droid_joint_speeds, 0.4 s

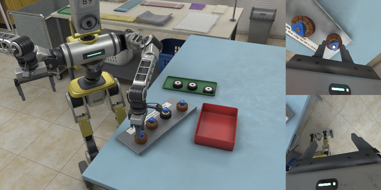R joints -7 129 29 107 132 -94 31, 345 -312 281, 0 0 -100, 0 -100 0, 110. L joints 108 1 -126 56 -54 73 -88, 552 35 70, 0 0 -100, 76 -65 0, 46. Torso joints 375. Base. Camera 1339 -310 891, -73 34 -59, 45 89 -5

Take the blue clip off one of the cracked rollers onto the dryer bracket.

[0.00, 0.00, 0.00, 0.00, 0.00, 0.00, 0.00, 0.00, 0.00, 0.00, 0.00, 0.00, 0.00, 0.00, 0.00, 1.00, 0.000, 0.000, 0.000, 0.000]
